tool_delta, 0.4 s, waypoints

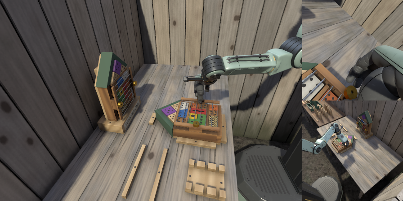R 193 527 711, -1 100 2, 12 -2 99, 35, tips 20 29 149, 30 83 150, 9 83 150, -14 49 79. Base. Camera 637, -6 59 80, 99 10 0

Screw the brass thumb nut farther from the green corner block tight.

R495499494503498458499t500501500i500500500m499499500r500500501 B500500500
